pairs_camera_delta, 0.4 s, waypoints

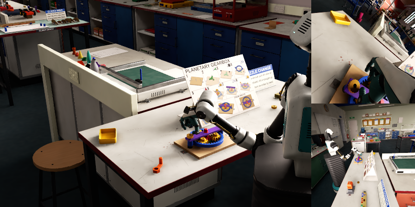R 159 138 1773, 2 92 38, -56 -30 77, 27, tips 11 19 108, 16 79 108, 6 44 74, -10 40 66, -21 39 59. Base. Camera 885, -3 -92 -38

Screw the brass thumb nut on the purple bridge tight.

position x=+5 y=+2 z=-1 rotation rx=+0.0 ry=+0.0 rz=-0.5 grip=+7 thumb thumb_x=+4 thumb_y=-6 thumb_z=+0 index index_x=+0 index_y=+1 index_z=+1 middle middle_x=+0 middle_y=+0 middle_z=+0 ring ring_x=+0 ring_y=+0 ring_z=+0 little little_x=+0 little_y=+0 little_z=+0 | base forward=+0 left=+0 turn_left=+0.0
